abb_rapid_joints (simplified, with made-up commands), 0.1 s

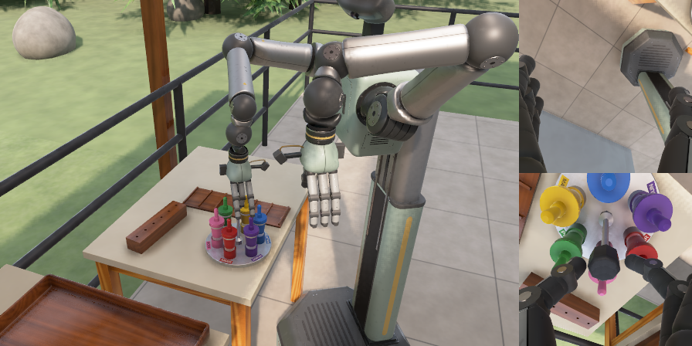R joints 104 1 -110 98 -69 9 89, 454 49 188, 2 -1 -100, -12 99 -2, 38, tips 0 -29 145, 23 88 140, 0 27 146, -23 91 138. L joints 15 137 -6 125 -70 43 -146, 336 449 437, 0 0 -100, 0 -100 0, 126, tips 0 76 145, 23 -74 147, 0 -74 147, -23 -74 147. Torso joints 790. Base. Camera 604 1230 974, -16 -85 -50, -98 18 1
T_ROB_R: MoveAbsJ [103.6,1.4,-110.5,98.4,-69.0,9.1,89.5], v10, fine, tool0;
T_ROB_R: g_MoveTo 38.4;
T_ROB_R: Set_thumb [0.0,-28.9,144.8];
T_ROB_R: Set_index [23.0,88.1,139.9];
T_ROB_R: Set_middle [0.0,27.1,146.1];
T_ROB_R: Set_ring [-23.0,91.5,138.3];
T_ROB_L: MoveAbsJ [15.1,137.0,-5.9,124.9,-70.0,43.5,-146.1], v10, fine, tool0;
T_ROB_L: g_MoveTo 126.1;
T_ROB_L: Set_thumb [0.0,75.7,144.9];
T_ROB_L: Set_index [23.0,-74.1,146.5];
T_ROB_L: Set_middle [0.0,-74.1,146.5];
T_ROB_L: Set_ring [-23.0,-74.1,146.5];
Set_torso [790.0];
Set_base [0.0,0.0,0.0];

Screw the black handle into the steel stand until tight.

T_ROB_R: MoveAbsJ [103.6,1.4,-110.5,98.4,-69.0,9.2,89.4], v10, fine, tool0;
T_ROB_R: g_MoveTo 45.2;
T_ROB_R: Set_thumb [0.0,-31.9,144.8];
T_ROB_R: Set_index [23.0,101.1,130.9];
T_ROB_R: Set_middle [0.0,30.3,146.0];
T_ROB_R: Set_ring [-23.0,99.9,131.7];
Set_base [-0.1,0.0,0.0];
